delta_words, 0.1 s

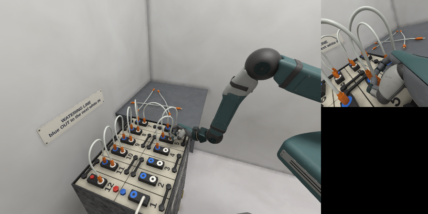R 38 572 603, -89 44 -15, -17 0 99, 0, tips 18 37 104, 19 54 106, 6 45 63. Base. Camera 1479, 0 54 84, 100 1 0

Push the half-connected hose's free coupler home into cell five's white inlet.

R right 0 tipaway 0t504524484i506476482m500500500
